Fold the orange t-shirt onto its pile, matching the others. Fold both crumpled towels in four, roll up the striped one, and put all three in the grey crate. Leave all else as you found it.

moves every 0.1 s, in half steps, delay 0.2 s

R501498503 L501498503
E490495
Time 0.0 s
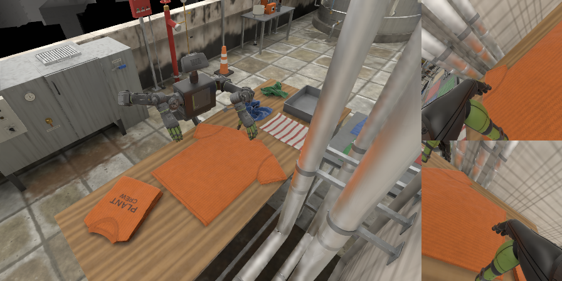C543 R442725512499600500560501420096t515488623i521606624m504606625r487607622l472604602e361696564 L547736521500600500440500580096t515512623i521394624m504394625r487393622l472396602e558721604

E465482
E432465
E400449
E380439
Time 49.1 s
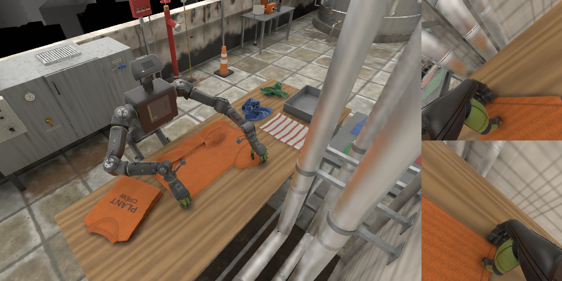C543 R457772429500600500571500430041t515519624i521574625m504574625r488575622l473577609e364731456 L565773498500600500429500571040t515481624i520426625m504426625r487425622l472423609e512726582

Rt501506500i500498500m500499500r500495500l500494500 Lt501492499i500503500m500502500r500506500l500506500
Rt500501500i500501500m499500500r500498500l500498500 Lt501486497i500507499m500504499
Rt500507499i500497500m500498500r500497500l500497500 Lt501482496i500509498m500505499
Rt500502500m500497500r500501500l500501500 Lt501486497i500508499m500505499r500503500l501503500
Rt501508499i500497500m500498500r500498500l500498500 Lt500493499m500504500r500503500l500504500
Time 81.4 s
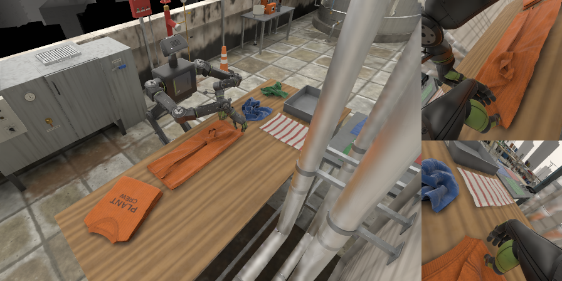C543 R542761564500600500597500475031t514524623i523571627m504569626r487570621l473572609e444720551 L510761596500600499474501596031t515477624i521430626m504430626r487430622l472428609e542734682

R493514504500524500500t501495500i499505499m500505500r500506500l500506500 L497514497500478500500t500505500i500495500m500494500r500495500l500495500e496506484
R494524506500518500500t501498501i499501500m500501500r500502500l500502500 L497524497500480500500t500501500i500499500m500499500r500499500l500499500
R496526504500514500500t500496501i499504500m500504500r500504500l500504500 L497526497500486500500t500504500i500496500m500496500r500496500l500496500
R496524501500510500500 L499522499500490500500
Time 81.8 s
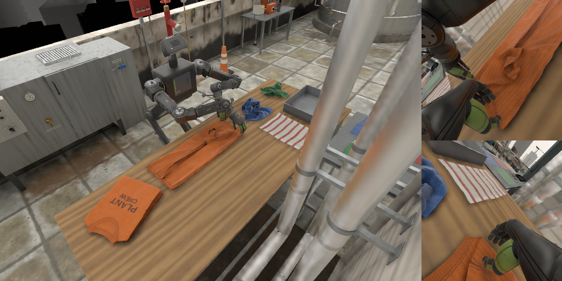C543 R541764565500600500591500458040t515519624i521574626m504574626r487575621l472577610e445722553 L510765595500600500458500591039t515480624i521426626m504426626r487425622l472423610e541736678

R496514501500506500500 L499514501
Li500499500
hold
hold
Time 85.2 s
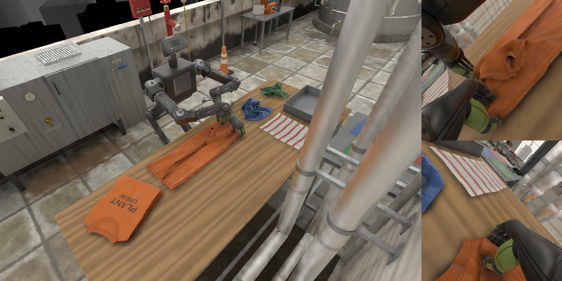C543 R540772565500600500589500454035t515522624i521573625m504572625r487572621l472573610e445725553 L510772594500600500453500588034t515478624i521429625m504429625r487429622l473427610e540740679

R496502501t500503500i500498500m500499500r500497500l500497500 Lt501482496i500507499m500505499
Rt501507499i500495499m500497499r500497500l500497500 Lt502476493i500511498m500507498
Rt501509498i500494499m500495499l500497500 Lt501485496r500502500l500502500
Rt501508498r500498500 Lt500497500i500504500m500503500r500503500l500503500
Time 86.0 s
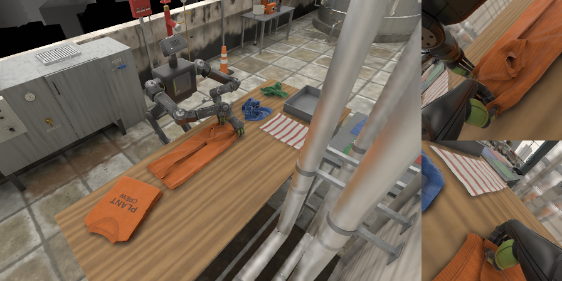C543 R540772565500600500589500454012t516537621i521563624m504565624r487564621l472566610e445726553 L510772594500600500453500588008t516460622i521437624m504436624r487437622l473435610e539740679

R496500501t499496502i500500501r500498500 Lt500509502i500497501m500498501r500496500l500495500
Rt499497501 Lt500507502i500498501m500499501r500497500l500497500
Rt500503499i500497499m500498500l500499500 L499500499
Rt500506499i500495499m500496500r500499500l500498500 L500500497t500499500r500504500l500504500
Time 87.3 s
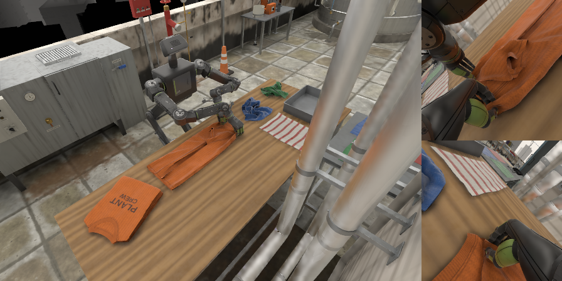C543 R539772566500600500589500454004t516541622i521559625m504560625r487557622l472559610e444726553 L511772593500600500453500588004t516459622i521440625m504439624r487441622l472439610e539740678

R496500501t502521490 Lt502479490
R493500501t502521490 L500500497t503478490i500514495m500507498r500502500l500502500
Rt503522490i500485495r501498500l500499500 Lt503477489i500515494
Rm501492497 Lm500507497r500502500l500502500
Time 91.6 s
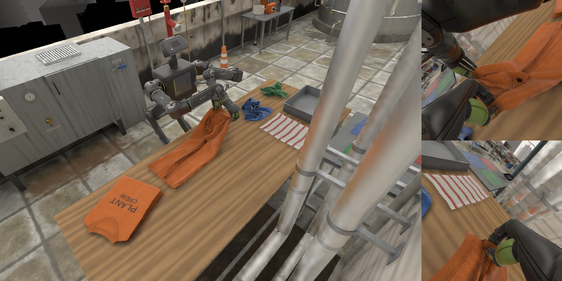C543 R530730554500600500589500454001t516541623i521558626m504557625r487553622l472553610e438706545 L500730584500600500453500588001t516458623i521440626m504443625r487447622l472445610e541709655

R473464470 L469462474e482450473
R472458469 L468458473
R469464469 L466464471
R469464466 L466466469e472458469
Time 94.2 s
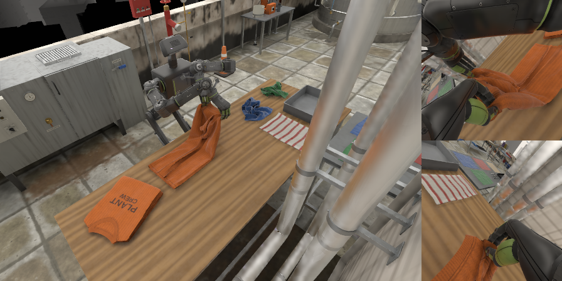C543 R512711534499600500589500454001t516541623i521558626m504556625r487553622l472553610e423697535 L481711565499600499453500588001t516458623i520440626m504443625r487447622l472445610e524682636

B500455499
B500449499
B500445500
B500441500
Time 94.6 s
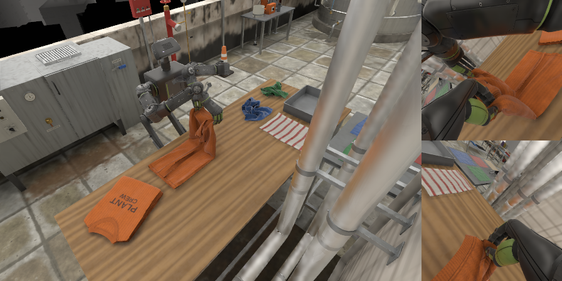C543 R498711520500600500588500453001t516541623i521558626m504556625r487553622l472553610e409697521 L467711551500600500453500588001t516458623i520440626m504443625r487447622l472445610e511681622

B500439500
B499439499
B499441499
B500443499
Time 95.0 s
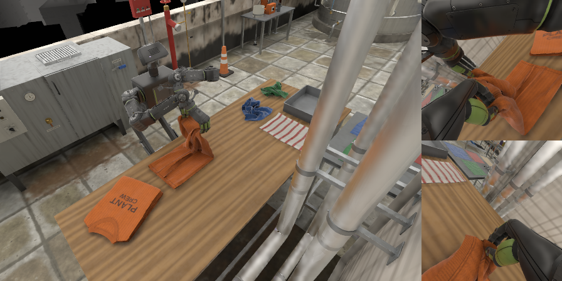C543 R479711501500600500588500453001t516541623i521558626m504556625r487553622l472553610e390697503 L448711532500600500453500588001t516458623i520440626m504443625r487447622l472445610e492682603

B500448500
B500454500
R503498506500500500500 B500461500
B500469500
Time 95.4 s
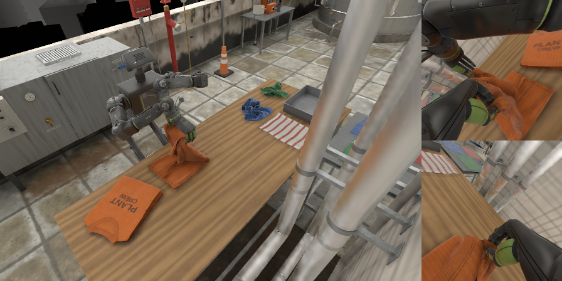C543 R462711484500600500588500453001t516541623i521558626m504556625r487553622l472553610e374697486 L431711515500600500453500588001t516458623i520440626m504443625r487447622l472445610e476682587

B500478500
B500487500
hold
hold
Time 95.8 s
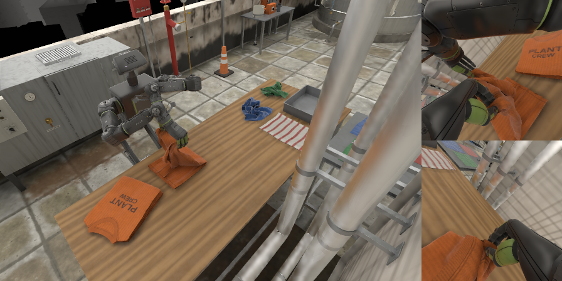C543 R455711476500600500588500453001t516541623i521558626m504556625r487553622l472553610e367697479 L424711507500600500453500588001t516458623i520440626m504443625r487447622l472445610e469682580

hold
hold
hold
hold
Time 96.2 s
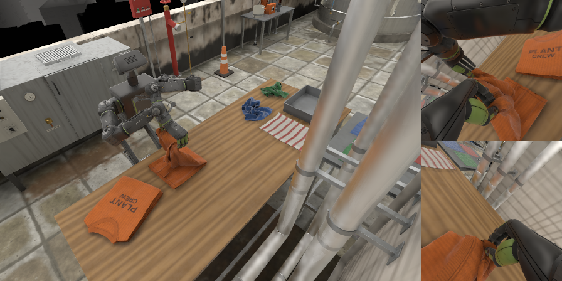C543 R456711477500600500588500453001t516541623i521558626m504556625r487553622l472553610e367697479 L425711508500600500453500588001t516458623i520440626m504443625r487447622l472445610e469682580

hold
hold
hold
hold
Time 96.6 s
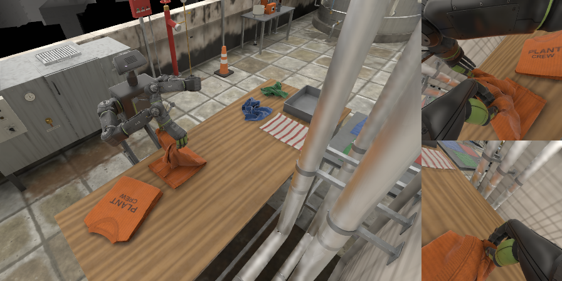C543 R455711477500600500588500453001t516541623i521558626m504556625r487553622l472553610e366697479 L424711508500600500453500588001t516458623i520440626m504443625r487447622l472445610e468682579

hold
hold
hold
hold
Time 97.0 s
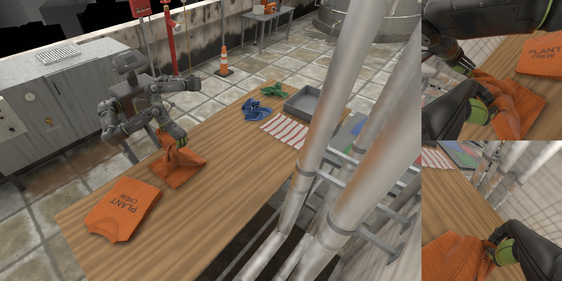C543 R455711477500600500588500453001t516541623i521558626m504556625r487553622l472553610e366697479 L424711508500600500453500588001t516458623i520440626m504443625r487447622l472445610e468681579

hold
hold
hold
hold
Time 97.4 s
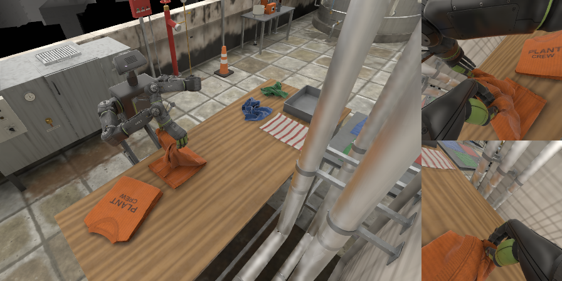C543 R455711477500600500588500453001t516541623i521558626m504556625r487553622l472553610e366697479 L424711508500600500453500588001t516458623i520440626m504443625r487447622l472445610e468682579

hold
hold
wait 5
R507488507 L504488510
R517478514 L511478520
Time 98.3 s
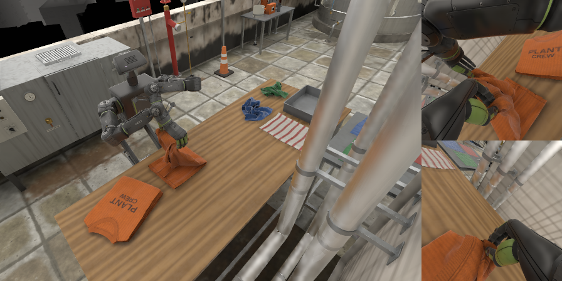C543 R455711477500600500588500453001t516541623i521558626m504556625r487553622l472553610e366697479 L424711508500600500453500588001t516458623i520440626m504443625r487447622l472445610e468682579

R528466523 L521468530e514470534
R534460528 L525462537e517462545
R538458533 L530458541e518474544
R538460533t502526487 L530462541
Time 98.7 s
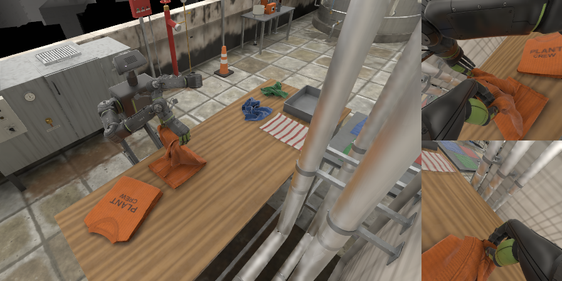C543 R461705480500600501588500453001t517541623i521558626m504556625r487553622l472553610e373692483 L428705513500600500453500588001t516458623i520440626m504443625r487447622l472445610e471676586

R537462534 L532462538
R535464536 L532464538
R537462537 L532462538
R535462538 L534462540
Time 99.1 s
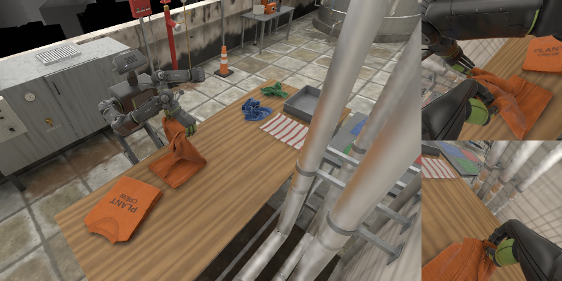C543 R468698487500600501588501453001t516541623i521558626m504556625r487553622l472553610e379687488 L435698520500600500453500588001t516458623i520440626m504442625r487447622l472445610e474674592

R537464540 L537466540
R537470540 L537472540
R537480540e529468552 L538480541
R538490541e522466554 L539492543
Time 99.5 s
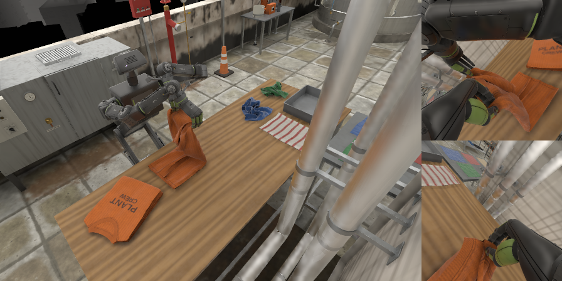C543 R478690496499600501588501453001t516541623i521558626m504556625r487553622l472553610e390679502 L444690530500600499453500588001t516458623i520440626m504442625r487447622l472445610e479674604

R541500541e524474558 L538502544
R541508541499500499500e528484560 L538510544
R538514541e528492557 L539516543
R535518538e528502557 L537520540
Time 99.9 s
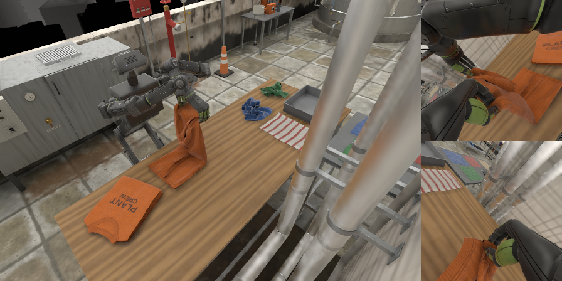C543 R487690506499600500589501454001t516541623i521558626m504556625r487553622l472553610e396673514 L453690539500600499453500588001t516458623i520440626m504442625r487447622l472445610e483677614

R531526534500502497500e525512545 L531528534
R527534527e521520533 L525534528
R518534518499500499500 L517534520
R510526513 L510526513
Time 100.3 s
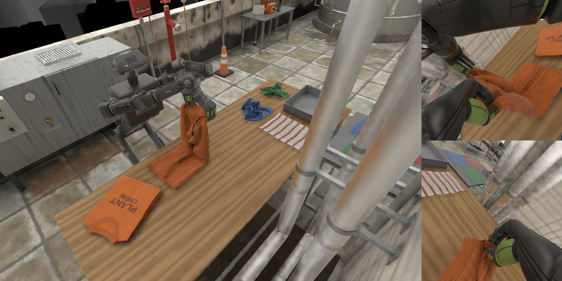C543 R494696513500600500588500453001t516541623i521558626m504556625r487553622l472553610e400673522 L461696546500600499453500588001t516458623i520440626m504442625r487447622l472445610e486682623

R501516507 L501514507
L497502503
R496496499
hold
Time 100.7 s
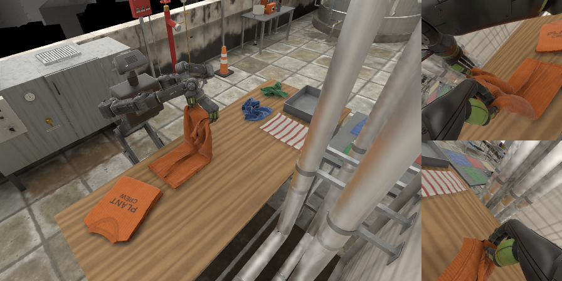C543 R497701515500600500588500453001t516541623i521558626m504556625r487553622l472553610e402677524 L463701549500600500453500588001t516458623i520440626m504442625r487447622l472445610e488687628

hold
hold
L496498499
hold
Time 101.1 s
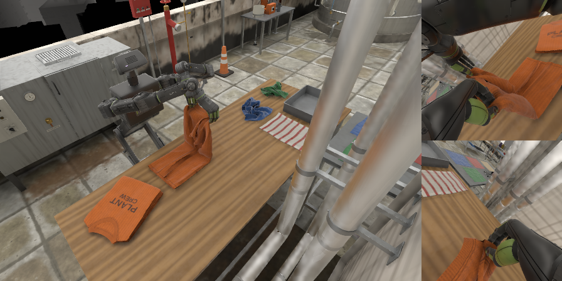C543 R497701516500600500588500453001t516541623i521558626m504556625r487553622l472553610e403677524 L463701549500600500453500588001t516458623i520440626m504442625r487447622l472445610e488687628

hold
hold
hold
hold
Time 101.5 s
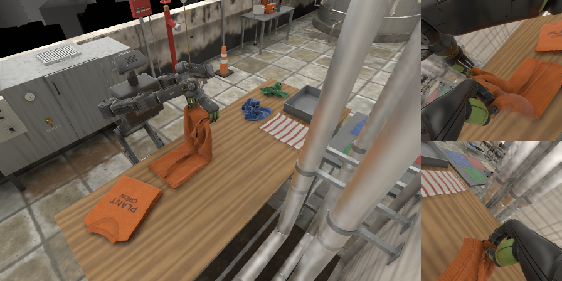C543 R497701516500600500588500453001t516541623i521558626m504556625r487553622l472553610e403677524 L463701549500600500453500588001t516458623i520440626m504442625r487447622l472445610e488687628

hold
R496512496 L494512500
R496526493 L493526499
R493532487 L489532494e501508504
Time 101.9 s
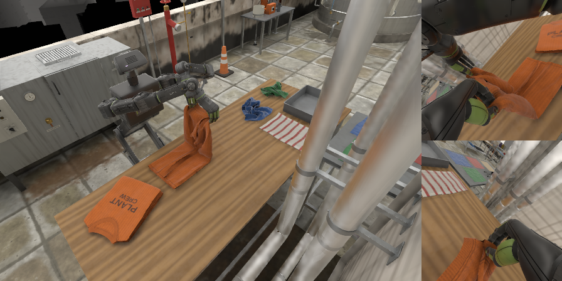C543 R497702516500600500588500453001t516541623i521558626m504556625r487553622l472553610e402677524 L463702549500600500453500588001t516458623i520440626m504442625r487447622l472445610e488688629

R486530483 L483530489
R472522472 L469522474
R459516459 L456516462
R454514453 L451516456
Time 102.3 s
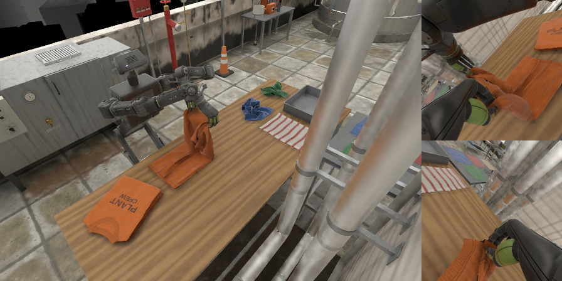C543 R495709512500600500588500453001t516541623i521557625m504556625r487552622l472553610e399680514 L461708546500600499453500588001t516458623i520440626m504442625r487447622l472445610e488689627

R454516456 L454518459
R458520460 L458520463
R462524464e466512455 L461524466
R463528466e468512459 L461526466
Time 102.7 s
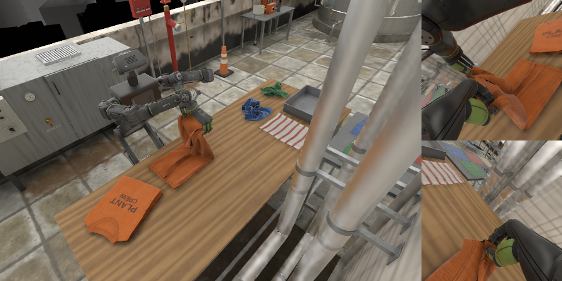C543 R486713503501600500588499453001t516541623i521557625m504556625r487552622l472553610e391683500 L452713537500600500453500588001t516458623i520440626m504442625r487447622l472445610e487688615

R463528466e468512462 L461530466
R462530464 L461532469
R463532466 L462534467
R466534466 L462534467
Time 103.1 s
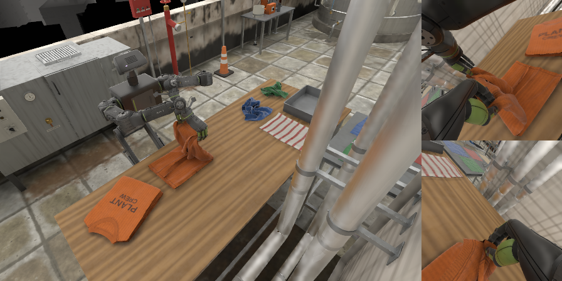C543 R480719497500600500588500453001t516541623i521557625m504556625r487552622l472553610e385685494 L445719531500600500453500588001t516458623i520440626m504442625r487447622l472445610e485689608

R466534466 L463536469
R465534467 L463534469
R465534467 L463536469
R463534466 L462536470
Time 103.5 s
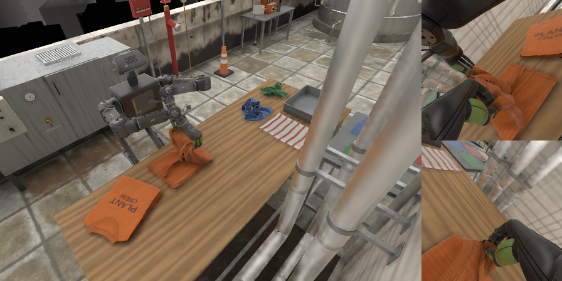C543 R472728489501600500588499453001t516541623i521557625m504556625r487552622l472553610e375691485 L438727523500600500453500588001t516458623i520440626m504442625r487447622l472445610e482693596

R466532466 L462534470
R466532466 L463532469e479512459
R465532467 L463534469e478512460
R465530467500500500500 L463534469e476510462
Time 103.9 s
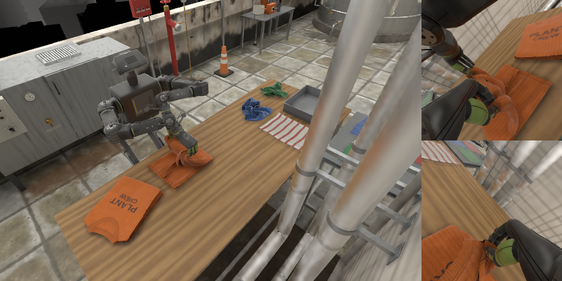C543 R465735482500600500588500453001t516541623i521557625m504556625r487552622l472553610e368695479 L431735516500600500453500588001t516458623i520440626m504442625r487447622l472445610e478696587

R465532467 L463534472e472514460
R466530469e469514486 L463532472
R466532469 L462532470
R468530467 L463532469
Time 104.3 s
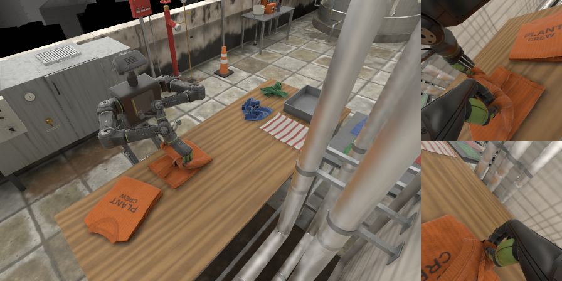C543 R458743475500600500588500453001t516541623i521557625m504556625r487552622l472553610e360699476 L424743509500600500453500588001t516458623i520440626m504442625r487447622l472445610e472698579

R468532467 L465534470
R466532469 L463534472
R466530469 L463532472
R466530469 L463534472
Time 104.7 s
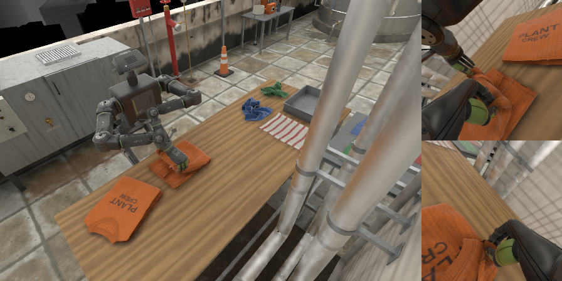C543 R451751468500600500588500453001t516541623i521557625m504556625r487552622l472553610e353703473 L417750502500600500453500588001t516458623i520440626m504442625r487447622l472445610e466703571

R469530469 L466532472
R476524476 L470526479
R483516483499500501500 L477518486
R490506493 L486508494
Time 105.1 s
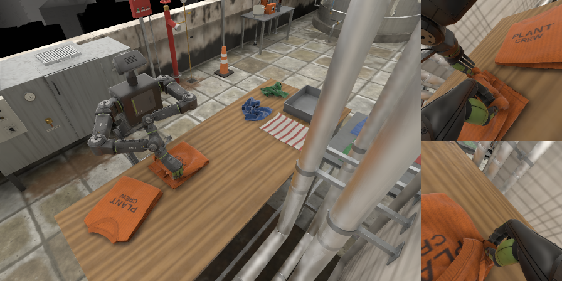C543 R445758462500600501588500453001t516541623i521557625m504556625r487552622l472553610e346707472 L411757496500600500453500588001t516458623i520440626m504442625r487447622l472445610e459707566

hold
hold
hold
L496500501
hold
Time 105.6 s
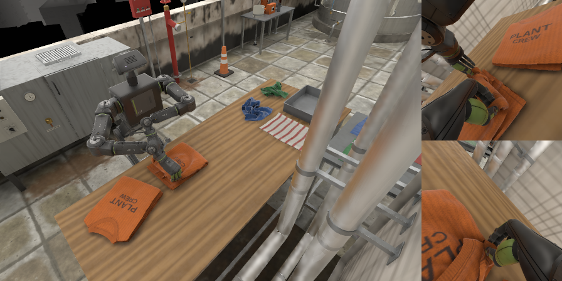C543 R443759461500600500588501453001t516541623i521557625m504556625r487552622l472553610e345708472 L409759495500600500453500588001t516458623i520440626m504442625r487447622l472445610e458708565

hold
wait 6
R499498499 L494500503
R496502496 L492506500
R496508493 L490510499
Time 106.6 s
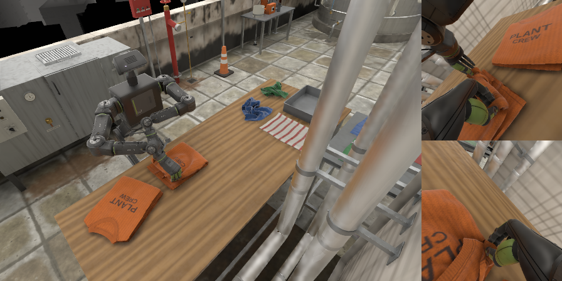C543 R443759460500600500588500453001t516541623i521557625m504556625r487552622l472553610e345708472 L409759495500600500453500588001t516458623i520440626m504442625r487447622l472445610e458708565

R494512491 L489514497
R493512493e494504500 L487514499
R493512493e496498499 L487514499e487522493
R496508493e496502499 L489512497e490530496
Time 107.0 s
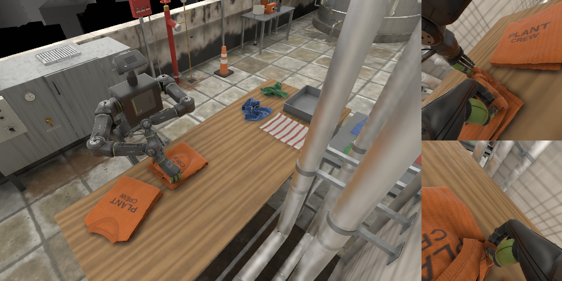C543 R442762459500600501589501453001t516541623i521557625m504556625r487552622l472553610e344709472 L408762494500600500453500588001t516458623i520440626m504442625r487447622l472445610e456709564

R497506494 L490510499e490528496
R499498496
L494500503
hold
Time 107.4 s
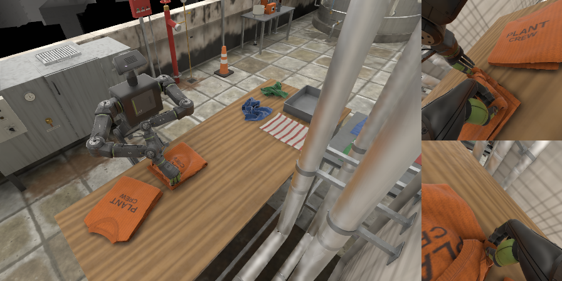C543 R442764458500600501588501453001t516541623i521557625m504556625r487552622l472553610e344709472 L407764493500600500453500588001t516458623i520440626m504442625r487447622l472445610e455714563

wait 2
Rr500499500
Rt501520491i499488495m500496498r500502500l500503500 Lt502481491i500514494m500505497r500497500l500497500
Rt500500499i500503499m500508500r500511501l498512501 Lt500501499i500500499m500493500r500492500l499490501
Rt499481501i500515500m500514500r500524501l499520500 Lt499521502i500487500m500485500r500482500l500480500
Rt498476501i500519500m500519500r501518500l500519500 Lt499526502i500484500r500479500
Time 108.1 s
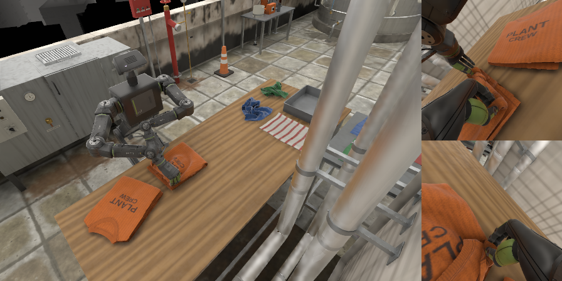C543 R441764458500600501588501453002t517541623i521558625m504558625r487556622l472558610e344709472 L407764493500600500453500588004t516458622i521439626m504440625r487444622l472441610e455714563

Rt499476501i500516500r501509498l501511499 Lt499523501i500485499m500488500r500485500
Rt499489500i500507500r500505499l502507499 Lt499510500i500494500l501493499
Rt500497500l501504499 Lr500498500
hold
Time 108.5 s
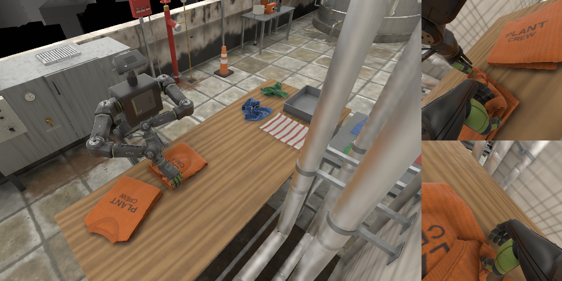C543 R442764457500600500588500453044t515517624i521577625m504576625r488573622l472576610e344709472 L406764493500600500453500588043t515483624i521423625m504425625r487424622l472425610e455714563

Lt500499500
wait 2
R499482501 L497482503
R499466501 L497466503
R500448500 L497450503
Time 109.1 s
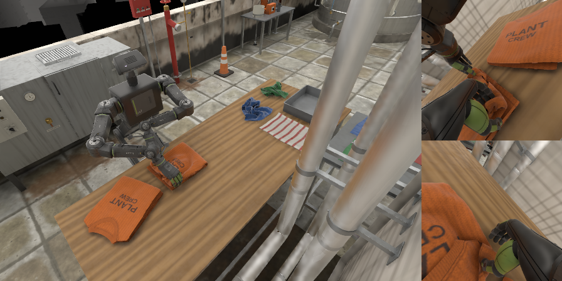C543 R441764457500600500588500453046t515516624i521577625m504576625r487577622l472579609e344709472 L406764493500600500453500588045t515483624i521423626m504423625r487423622l473421609e455714563

R501438501 L499442504
R504438501 L503442508500498500500e503466500
R507442504e507486501 L511446514500494500500e508454506
R513446507e514474503 L523450523500492500500e516446513
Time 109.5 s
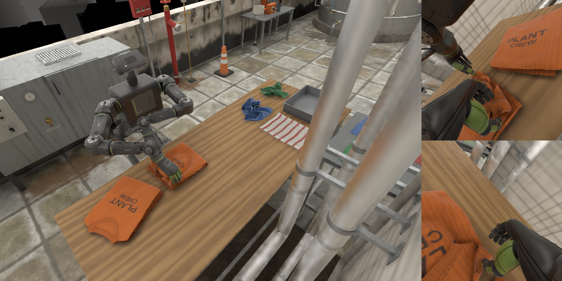C543 R441753457500600500588500453046t515516624i521577625m504576625r487577622l472579609e344704471 L406753493500600500453500588045t515483624i521423626m504423625r487423622l473421609e455708562

R517448511 L531456534500492500500e527440524
R521448513 L542460545500492500500e539446537
R524456516 L549464550500492500500e539462540
R520468514 L544474544
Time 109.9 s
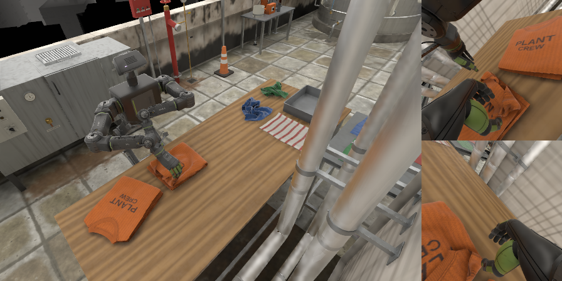C543 R444742458500600500588500453046t515516624i521577625m504577625r487577622l472579609e348698472 L411743499500600500448500585045t515483624i521423626m504423625r487423622l473421609e461695568

R514478511 L532484535500496500500
R507488507 L517490520
hold
hold
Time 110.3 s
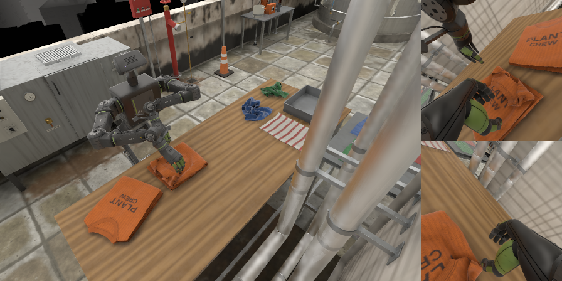C543 R448736460500600500588500453046t515516624i521577625m504577625r487577622l472579609e351696473 L419738507500600499445500583045t515483624i521423626m504423625r487423622l473421609e467693574

hold
hold
R508502511500494500500 L507502510500508500500
R518508521500488500500m500501500r500501500l500501500 L514508517500516500500t500501500r500499500
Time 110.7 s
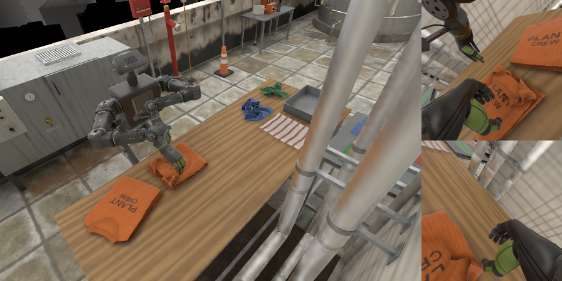C543 R448736460500600500588500453046t515516624i521577625m504577625r487577622l472579609e351696473 L419738507500600500445500583045t515483624i521423626m504423625r487423622l473421609e467693574

R528514534501480501500 L523512526499524501500
R534516540500474503500 L527514530497530500500m500499500l500499500
R537518543499472501500 L530516533497532500500
R535520544499474501500 L530518533497534500500
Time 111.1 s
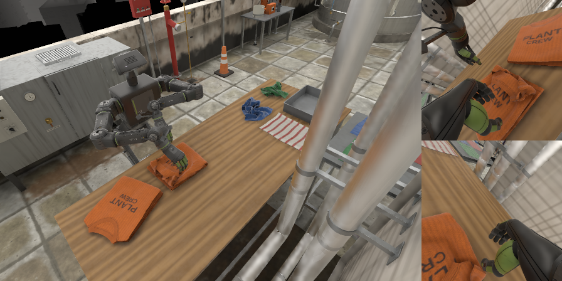C543 R453738465499600501593501464046t515516624i521577625m504577625r487578622l472580609e356699474 L423740511500600499457501590046t515484624i521423626m504423625r487422622l473421609e474696582

R535520544500474503500 L528518531497534500500
R537518543500472503500i500501500m500501500r500501500 L528516531497534500500i500499499r500499500l500499500e534520565
R537520543500472503500 L531516531497532500500e529518567
R537518543499472501500t500499500l500501500 L531516531497532500500t500501500i500499500m500499500e527514569
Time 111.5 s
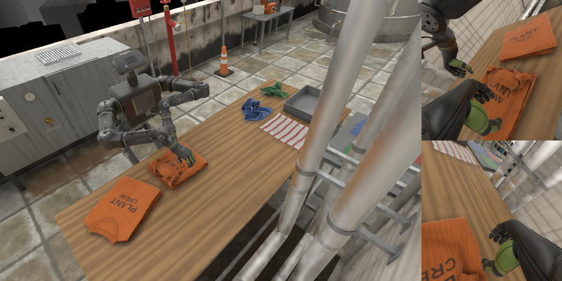C543 R460742473497600500598503481046t515516624i521577625m504577625r487578622l472580609e362701476 L429744516500600497478503597046t515484624i521423626m504422625r487422622l473420609e481700593

R534520543499472501500e540514520 L528520531499534501500
R534518543501474501500e544510521 L528516531499534501500
R537518543501474501500 L530516530497534500500
R534524543500472503500i500501500m500501500r500501500l500501500 L528520531497534500500t500501500i500499500r500499500l500499500
